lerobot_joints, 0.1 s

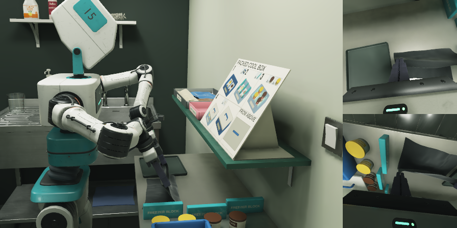R joints 83 56 -100 137 -131 79 85, 414 -191 109, 45 1 -89, -3 100 0, 2. L joints 104 15 -118 121 -118 72 -65, 422 44 105, 44 1 -90, 2 -100 0, 2. Torso joints 408. Base. Camera 295 -1350 673, 11 96 -24, 99 -11 1
{"right_j1.pos": 82.8, "right_j2.pos": 55.5, "right_j3.pos": -99.8, "right_j4.pos": 136.6, "right_j5.pos": -131.2, "right_j6.pos": 79.0, "right_j7.pos": 85.3, "right_grip.pos": 1, "left_j1.pos": 103.6, "left_j2.pos": 15.2, "left_j3.pos": -117.8, "left_j4.pos": 121.0, "left_j5.pos": -117.7, "left_j6.pos": 71.7, "left_j7.pos": -65.2, "left_grip.pos": 2, "t1.pos": 408.0, "forward.pos": 0.0, "left.pos": 0.0, "turn_left.pos": 0.0}

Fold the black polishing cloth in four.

{"right_j1.pos": 80.6, "right_j2.pos": 55.7, "right_j3.pos": -101.1, "right_j4.pos": 137.7, "right_j5.pos": -134.2, "right_j6.pos": 78.9, "right_j7.pos": 87.0, "right_grip.pos": 2, "left_j1.pos": 102.4, "left_j2.pos": 14.3, "left_j3.pos": -119.0, "left_j4.pos": 122.1, "left_j5.pos": -119.4, "left_j6.pos": 71.9, "left_j7.pos": -62.7, "left_grip.pos": 0, "t1.pos": 408.4, "forward.pos": 0.2, "left.pos": 0.2, "turn_left.pos": 0.0}
